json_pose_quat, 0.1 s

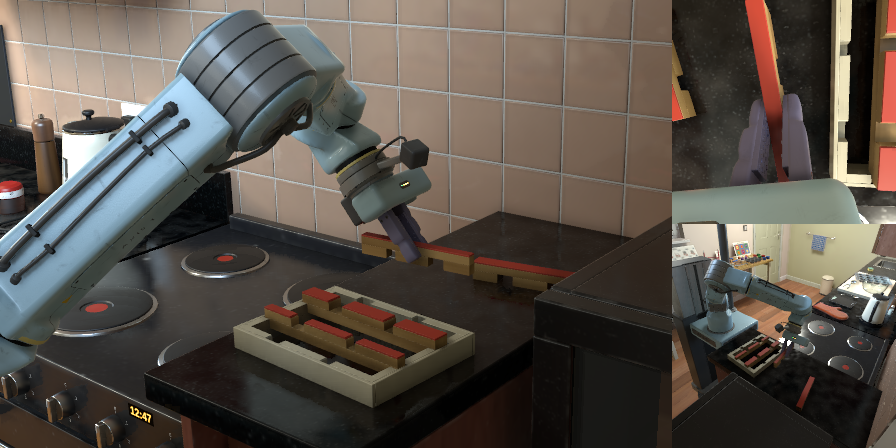R 613 -121 1068, 6 -61 -79, -100 -10 0, 11. Camera -260 -825 1471, 69 65 -31, 68 -74 -4
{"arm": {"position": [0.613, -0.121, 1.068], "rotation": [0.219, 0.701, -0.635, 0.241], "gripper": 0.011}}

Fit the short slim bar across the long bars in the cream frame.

{"arm": {"position": [0.599, -0.127, 1.070], "rotation": [0.198, 0.751, -0.575, 0.258], "gripper": 0.000}}
